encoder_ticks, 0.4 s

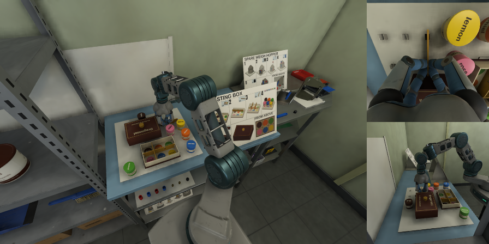R joints 50 -56 35 82 0 63 -122, 628 -73 40, 0 0 -100, -62 78 0, 5, tips 0 -12 156, 12 0 156, 0 12 157, -12 0 157. Torso joints 576. Base. Camera 27 125 672, 62 -33 -71, -47 -88 1
2611,1409,2443,2981,2048,2760,662,5,0,-12,156,12,0,156,0,12,157,-12,0,157,576,0,0,2048

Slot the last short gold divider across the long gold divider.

2607,1414,2430,2975,2048,2780,662,0,0,-1,151,-3,0,147,0,-4,147,5,0,147,576,0,0,2048
